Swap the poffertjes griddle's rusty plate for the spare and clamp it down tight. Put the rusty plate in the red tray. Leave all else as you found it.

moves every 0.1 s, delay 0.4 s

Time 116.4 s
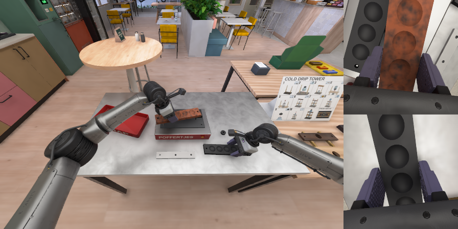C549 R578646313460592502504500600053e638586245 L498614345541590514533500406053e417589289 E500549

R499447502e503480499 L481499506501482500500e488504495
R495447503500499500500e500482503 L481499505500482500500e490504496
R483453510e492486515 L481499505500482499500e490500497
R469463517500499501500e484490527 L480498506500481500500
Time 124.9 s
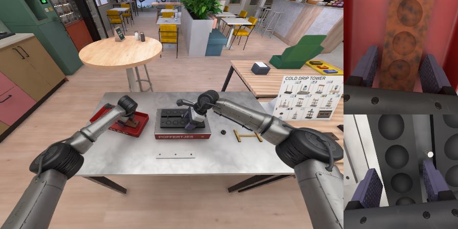C549 R520626342460592500500500600064e596581284 L424644360459590513530500595065e405600282 E500549

R500496500 L500496500
R500491500 L500490500
R500481500 L500479501
R502470500500499500500 L500467501500502500500
R515470500500497497500 L500463501500507500500
R533480499500494493500 L500469501500513500500
R547490497501491490500 L501474501500517500500
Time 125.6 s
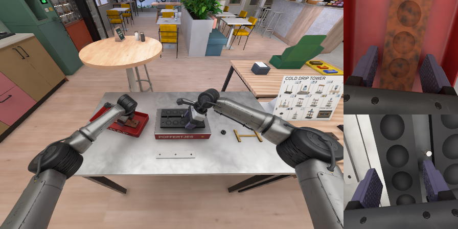C549 R520622342460592500500500600064e596579284 L424640360459590513530500595065e404598283 E500549

R552497496501490488500 L502476501500518500500
R554500497501490488500 L502477500500518500500
R553500498502490488500 L504479499500518500500
R553501498502490489500 L507482497500518500500
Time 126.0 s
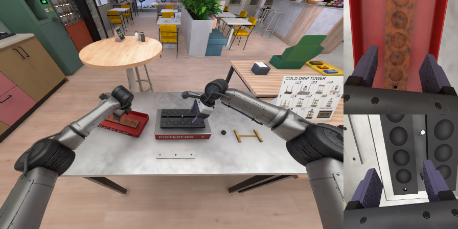C549 R533613342468595498491500600064e602573282 L425626361462590520546500589065e400592282 E500549

R554504498502490489500e520492486 L510486495500519500500
R549513498503491489500 L513490493500518500500
R542525498503492491500 L516492491500518500500
R528536498502495494500 L519496489500518500500
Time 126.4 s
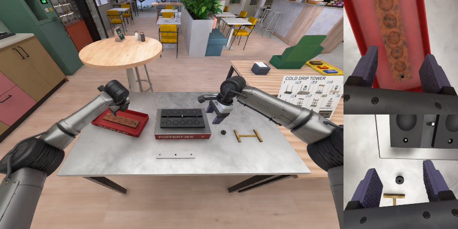C549 R559613340488599497474500597064e611570276 L427616360470590531571500570065e395588280 E500549

R514538499501498497500 L520499487500518500500
R504532500 L522500487500518500500
R500521501 L522500487500518500500
R500511501 L522500487500518500500
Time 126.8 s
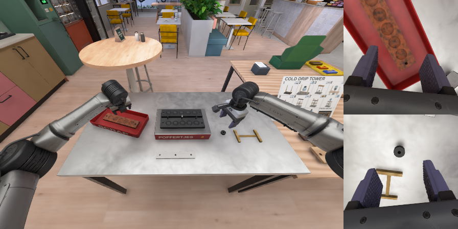C549 R574623340499600500465500594064e618573271 L433614356478590538586500551065e391587278 E500549

R500504500 L522500486500518500500
L523500486500518500500
L523500486500518500500
L523500486500518500500
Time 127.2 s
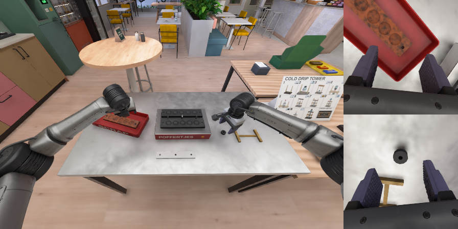C549 R575633340500600500465500594064e618577271 L443614351488590543597500526065e389588277 E500549

L522500486500519500500
R500500500500499500500 L522500486500519500500
L522500486499518499500
L523500486500518499500
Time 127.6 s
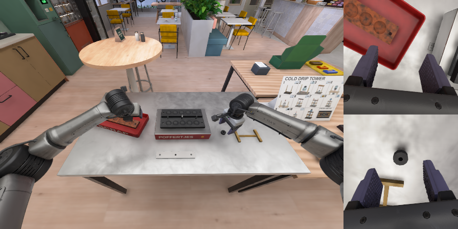C549 R575633340500600500465500594064e618577271 L453613344500590544600500499065e388589276 E500549

L523500485500518500500
L523500485500518500500
L523500485500518500500
L522500485500518500500
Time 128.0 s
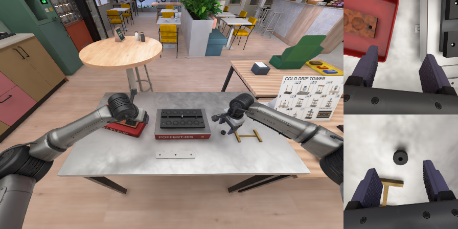C549 R575633340500600500464500593064e618577271 L464613337514590542595500468065e389590276 E500549

L522500485500518500500
L522500485500518499500
L522500485500519499500
L522500485500519500500
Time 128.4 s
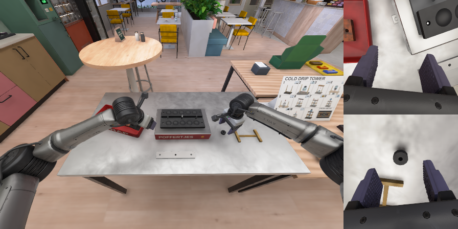C549 R575633340500600500464500593064e618577271 L472613332523590538585501447065e391591277 E500549

L522500485500518500500
L523500485500518500500
L522500484500518500500
L516500488500513500500
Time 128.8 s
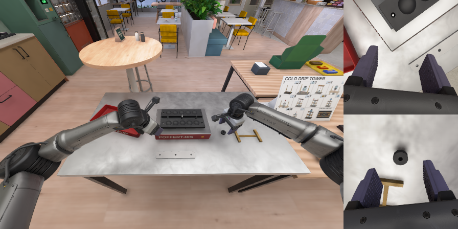C549 R575633340500600500464500593064e618577271 L482614325533589530566500425065e394592279 E500549

hold
L501500499499501500500
hold
hold
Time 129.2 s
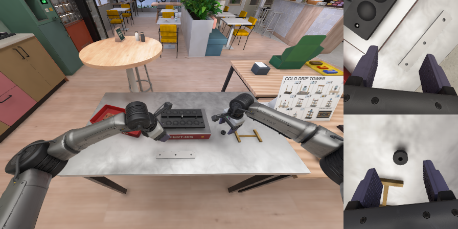C549 R575633340500600500464500593064e618577271 L491614319539589521546501411065e398592281 E500549

L506500497500505500500
L514500490500512500500
L520501485500517499500
L522504484500518499500
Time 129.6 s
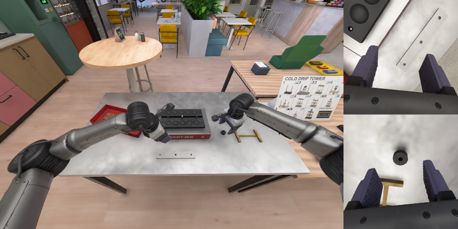C549 R575633340500600500464500593064e618577271 L491614318540590520545500411065e398592281 E500549

L522510484500518500500
L521517484500518500500
L518526486500516500500
L512535491500511500500
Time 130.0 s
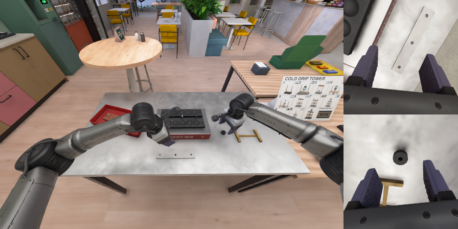C549 R575633340500600500464500593064e618577271 L498614313544589511525500403065e403593283 E500549

L506533495
L502523498500502500500
L500511500
L499504501
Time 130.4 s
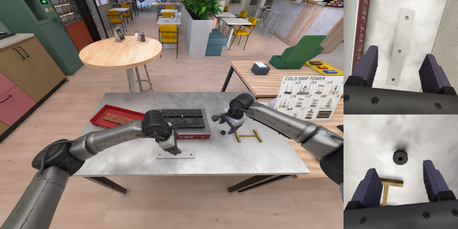C549 R575633340500600500464500593064e618577271 L506625307545589501502500400065e408599284 E500549

hold
L500500500
hold
hold
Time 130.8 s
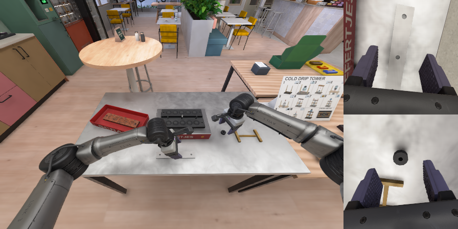C549 R575633340500600500464500593064e618577271 L506632307545589500500500400065e409603283 E500549

R500506500500500500484 L500506500500500500489
R500514500 L500514500
R500524500 L500524500
R500530500 L500530499
R500525500 L500525499
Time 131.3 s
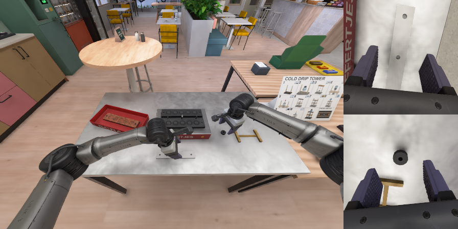C549 R575634340500600500464500593064e618578271 L507632307545589500500500400065e409603283 E500549

R500517499 L500516500
R500508500 L500508501
hold
hold
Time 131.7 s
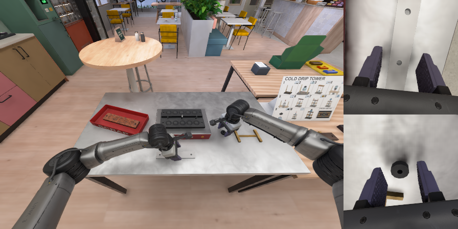C549 R575645340499600500464500593048e617583271 L507643307545589500500500400054e409609280 E500549

hold
hold
hold
L500500499
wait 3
